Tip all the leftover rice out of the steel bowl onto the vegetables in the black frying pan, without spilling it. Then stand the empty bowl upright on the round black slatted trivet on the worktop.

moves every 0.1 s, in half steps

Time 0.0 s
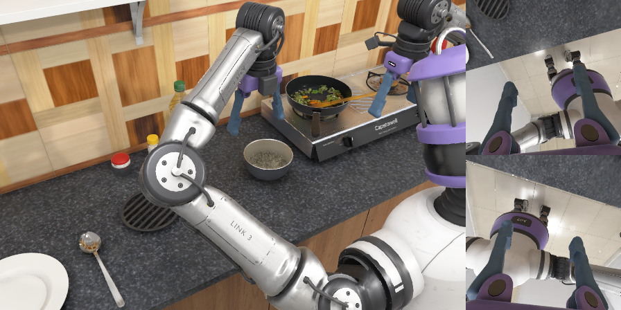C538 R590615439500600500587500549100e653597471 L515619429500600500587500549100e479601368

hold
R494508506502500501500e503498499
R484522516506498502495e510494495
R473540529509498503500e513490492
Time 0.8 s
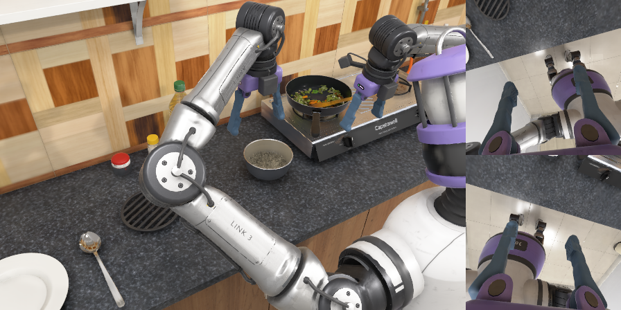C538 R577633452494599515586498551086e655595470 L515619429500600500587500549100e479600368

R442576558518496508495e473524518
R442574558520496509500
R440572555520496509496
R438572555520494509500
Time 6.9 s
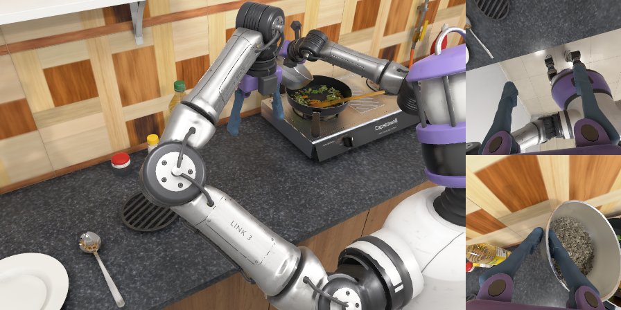C538 R538647571457553574586550514003e623628480 L515619429500600500587500549100e479601368

R526484528497506533500
R523486514499504527500
R515492505498502516500
R504494501500500506500
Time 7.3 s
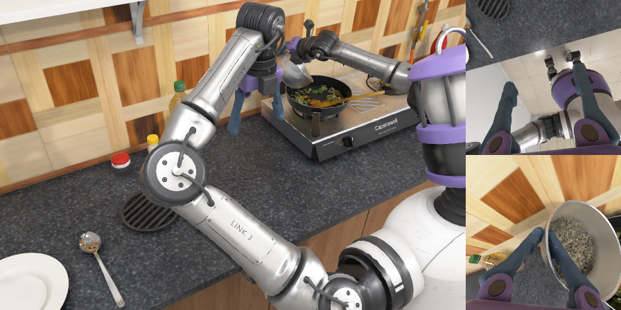C538 R543645574451546574576564511003e631630483 L515619429500600500587500549100e479601368

R500496500
hold
hold
R501498498
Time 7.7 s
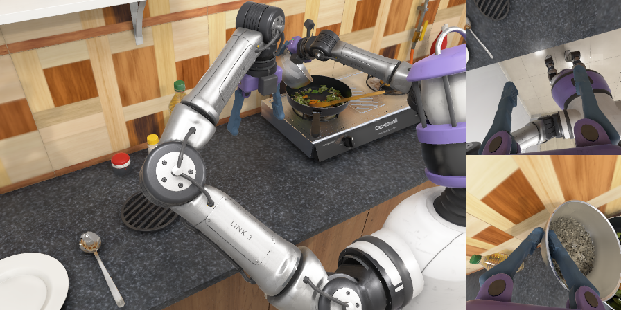C538 R543645574450546574576565511003e632630483 L515619429500600500587500549100e479601368

hold
hold
hold
hold
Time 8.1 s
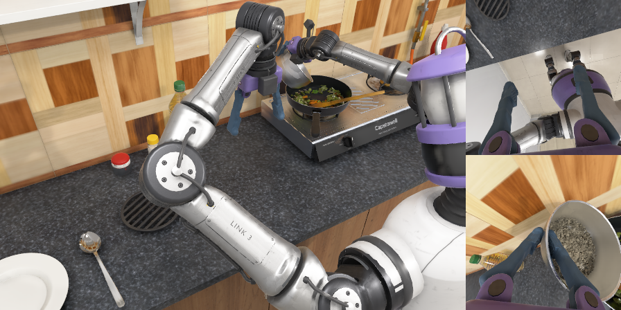C538 R543645574450546574576564511003e632630483 L515619429500600500587500549100e479601368

R505496504500502506500
R510494508502504513500
R519492511503504522500
R527490514502506530500
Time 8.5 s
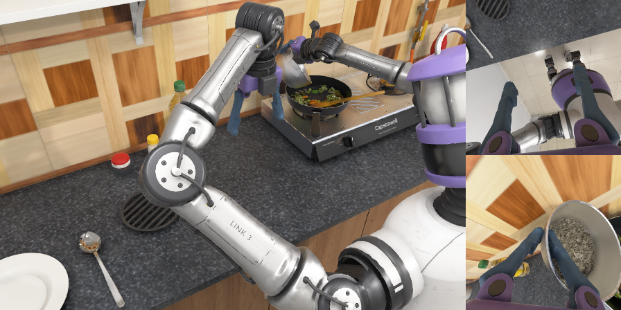C538 R546644576447538576567574509003e636631484 L515619429500600500587500549100e479601368

R533488516501506534500
R533486514500504536500
R536486513499504538500
R535488510498504537500
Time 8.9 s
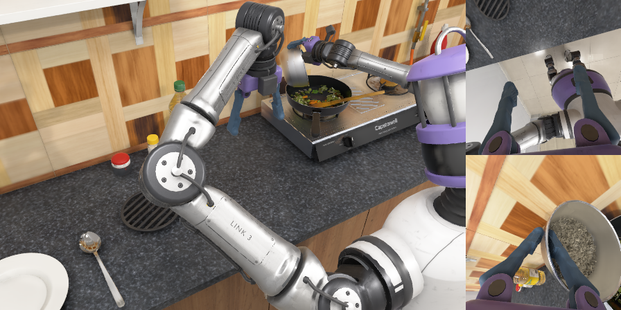C538 R553642580441523578544590507003e647635487 L515619429500600500587500549100e479601368

R535490508496502535500
R533490507497502533500
R534490506498502531500
R532492505496502528500
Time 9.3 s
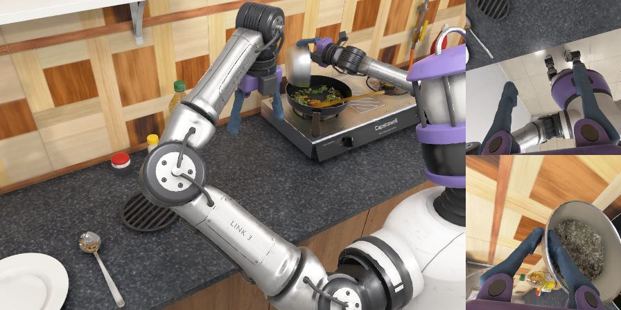C538 R560640581438511578521598503003e656642488 L515619429500600500587500549100e479601368

R532492505496502528500
R533494503496502528500
R537494504496502528500
R535494504498502529500
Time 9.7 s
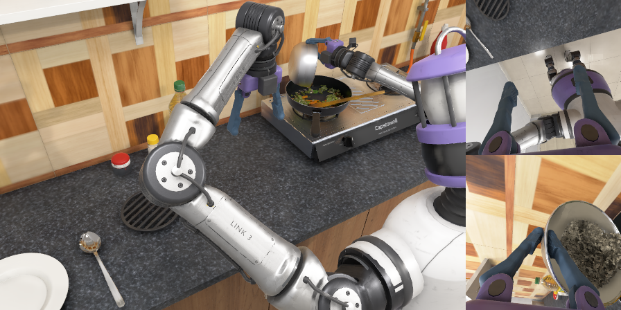C538 R568639582438500579500600500003e662652488 L515619429500600500587500549100e479601368

R535496504498502529500
R535498502496502528500e506572489
R539496503496502528500e497582484
R541498504496502528500e491578482
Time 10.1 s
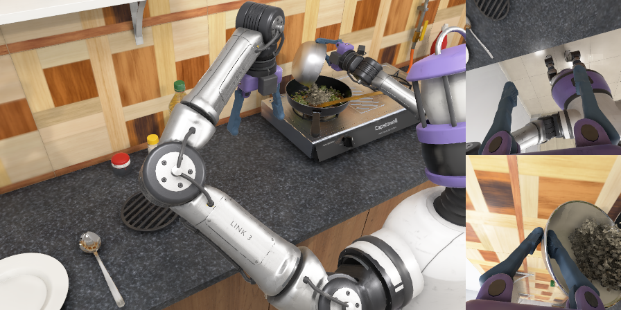C538 R575639583440491580481598497003e664666486 L515619429500600500587500549100e479601368

R540498501498502531500e488574479
R540498501498502531500e486566478
R537498502498502529500e486556478
R539498503498502529500e486550480
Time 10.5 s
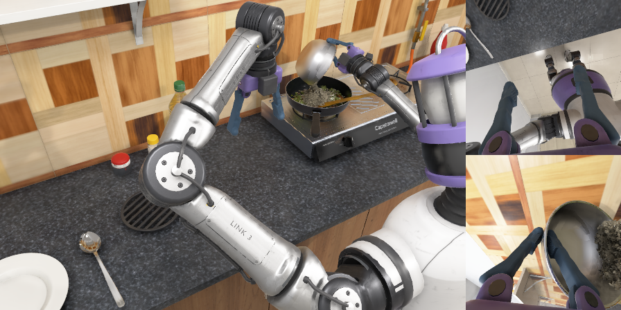C538 R584639583444480581460592495003e662680481 L515619429500600500587500549100e479600368

R538500501496502528500e482548479
R538500501496502528500e478544478
R538500501498502529500e476542477
R538502501498500529500e478538479
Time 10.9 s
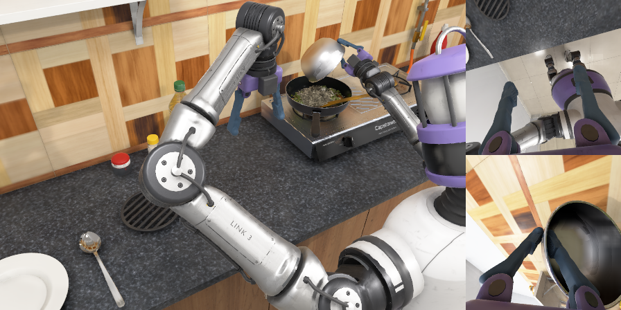C538 R592639583450471582441581493003e658689477 L515619429500600500587500549100e479600368

R532500500498500525500e481528483
R523500502498502518500e485518488
R513498500e489510494
Re494506498
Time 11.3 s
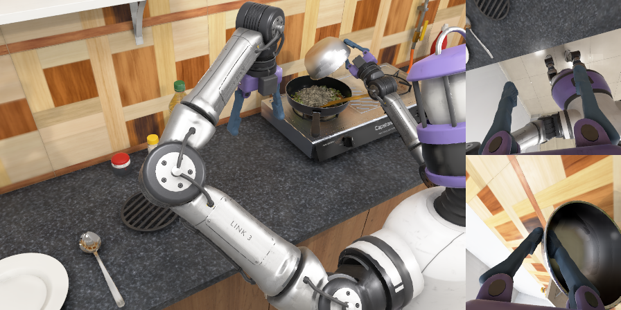C538 R598639584455465582431572493003e656694474 L515619429500600500587500549100e479601368

R500498500499500502500
hold
hold
hold
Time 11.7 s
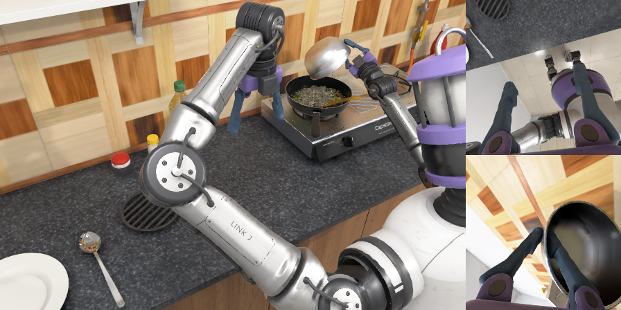C538 R598639584455465582431572492003e655694474 L515619429500600500587500549100e479601368

R500500500
hold
hold
hold
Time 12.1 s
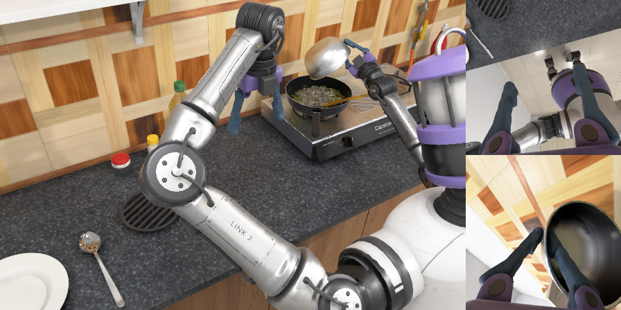C538 R598639584455465582431572492003e655694474 L515619429500600500587500549100e479601368

hold
hold
hold
hold
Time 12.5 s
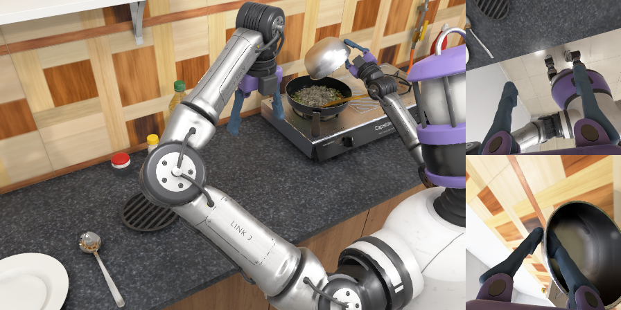C538 R598639584455466582431572492003e655694474 L515619429500600500587500549100e479601368

R498498499
R492498499501500496500
R481498500502500488500
R468498500503500478500
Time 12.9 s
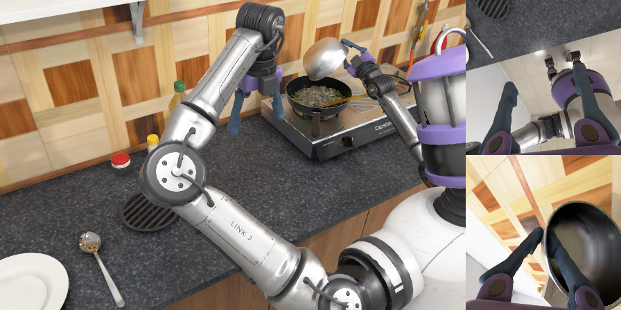C538 R595639584453468582436576493003e655693475 L515619429500600500587500549100e479601368

R459494496504498472500e502476513
R455486489507496468500e504474514
R454478480513494469500e511470517
R455470471519492471500e519468517
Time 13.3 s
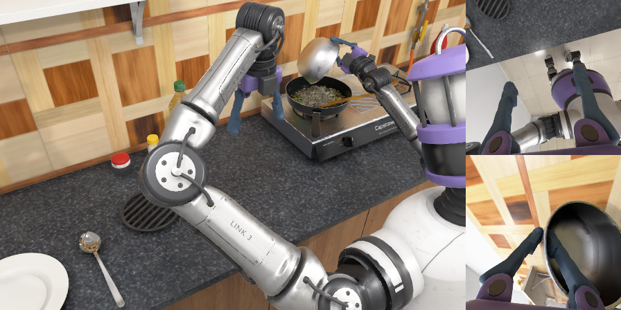C538 R585636580444474578456590498003e656687478 L515619429500600500587500549100e479600368

R455464465520490473500e528464516
R455464459522488474500e536456519
R459462454525486477500e540452518
R460464450525484477500e541446516
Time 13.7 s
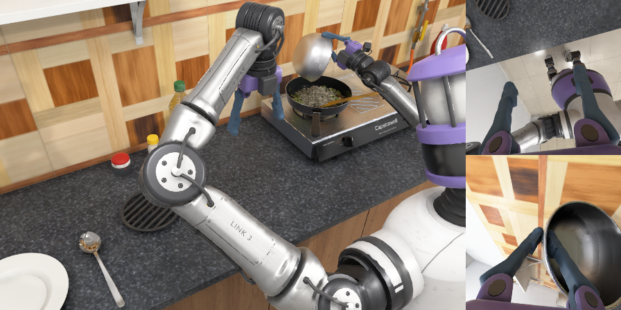C538 R575628571432473568473596512003e663679482 L515619429500600500587500549100e479601368

R461468448525486477500e542442515
R460472446525486477500e538438513
R457478441525486477500
R455484434526486480500
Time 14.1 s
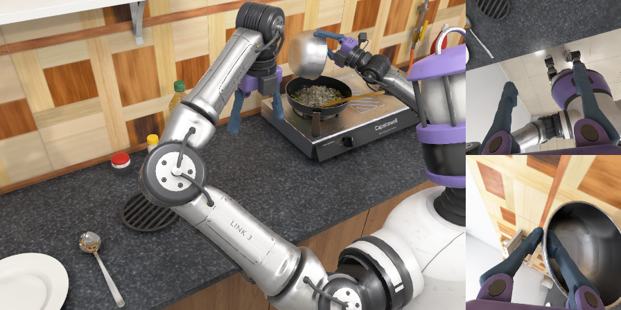C538 R567623560422474557487596526003e670667485 L515619429500600500587500549100e479600368

R454492431524484479500
R455496429525484477500
R456500425525486477500
R453506422525486477500
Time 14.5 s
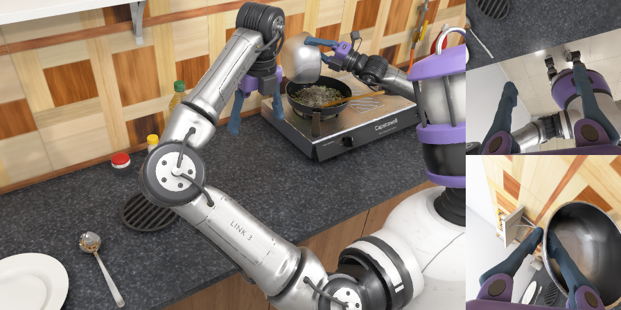C538 R556622543411479541500589545003e674657486 L515619429500600500587500549100e479601368

R454510420525486477500
R456514419525486477500
R454520418525486477500
R455524416527486478500
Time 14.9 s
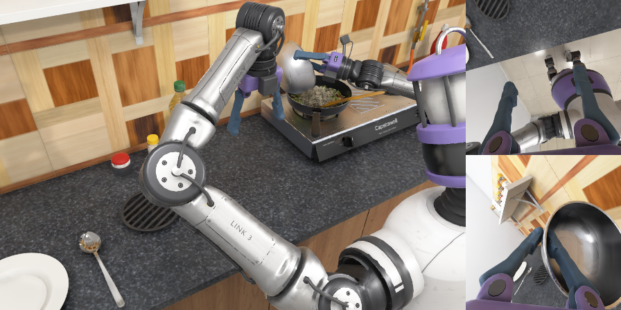C538 R546626525405488529509578562003e674649486 L515619429500600500587500549100e479601368

R457526417527484478500
R459530418525484477500
R461532417524486479500
R461536417524486479500
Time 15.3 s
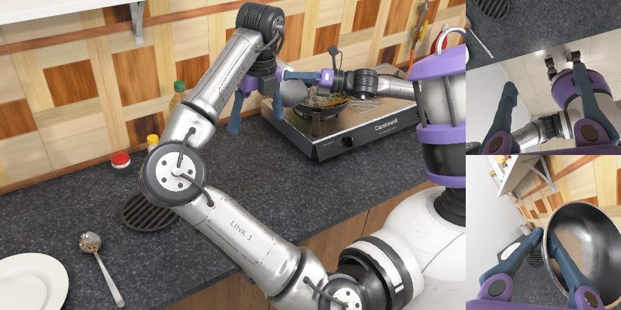C538 R537633507401500517513562577003e671642486 L515619429500600500587500549100e479601368

R465540420525486477500
R468542423525486477500e477452498
R468544421525486477500e469452498 L500502500500500500497
R470546424525486477500e465458498 L495514509504504499500e497500490
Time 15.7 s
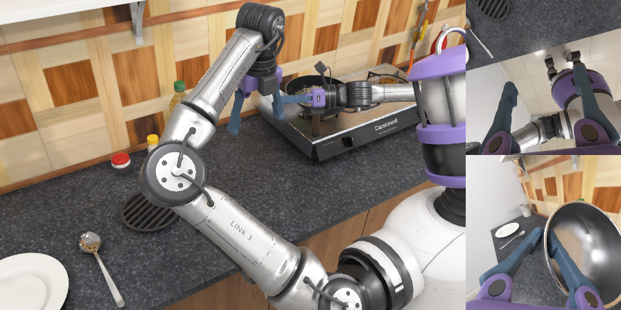C538 R530643490401515508514544589003e666634486 L515620430500600500587500549100e479601368

R473550427525486477500e463464498 L489532519509506499489e494498481
R475554428525486477500 L480552533515510499500e489502477
R476556428527486478500 L473570546519516500479e479520482
R477558433527486478500 L471580553522518499500e469540491
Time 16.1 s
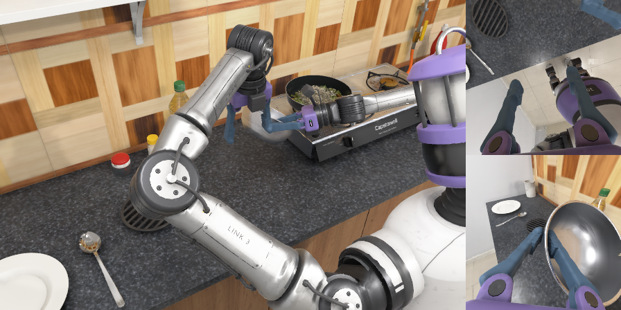C538 R525655474405530502510523597003e657627486 L510632438501599512592495540079e476602364

R479562433525486477500 L471584558524518498491e467550493
R482568436525486477500 L471584558526520498500
R485572440525488477500 L473584558528522499489
R486574442525488477500 L475584559528522499500
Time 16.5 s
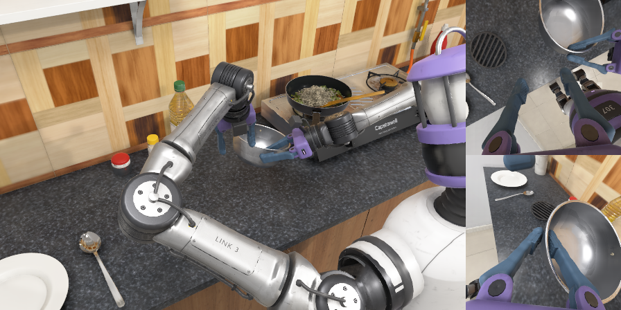C538 R521670460411546500502504600003e645622484 L504651451505595530596488523059e469614363

R488576445525486477500 L475584559528520499491
R490574450525486477500 L478582556528520499500e479552493
R492566455524488481500 L480576552528520499495
R495550465518492485500 L484558539522516499500
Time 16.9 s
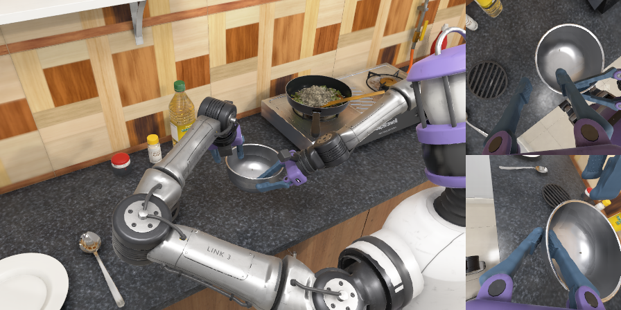C538 R519685449419559502492486599003e631620480 L499668462512588546599484506044e464626362

R498536476512494489500 L491538526515510499500
R500516489506496494500 L495518513509504499500
L499504504
hold
